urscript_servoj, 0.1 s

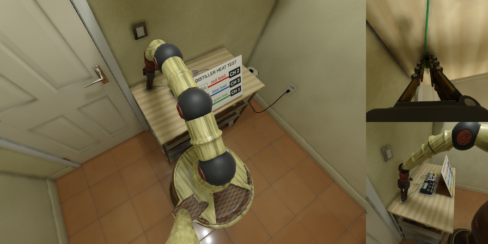R joints 12 58 19 54 19 48 -93, 799 -96 30, 8 22 -97, -93 36 0, 13. Torso joints 286. Base. Camera 32 152 957, 35 -27 -90, -60 -80 0
servoj([0.2095, 1.0123, 0.3324, 0.9428, 0.3243, 0.8384, -1.6311])
rq_move(231)
set_torso([0.286])
set_base([0.000, 0.000, 0.0000])

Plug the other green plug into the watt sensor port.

servoj([0.1943, 0.9486, 0.3147, 0.9773, 0.1952, 0.8915, -1.5343])
rq_move(255)
set_base([0.000, 0.000, -0.0001])
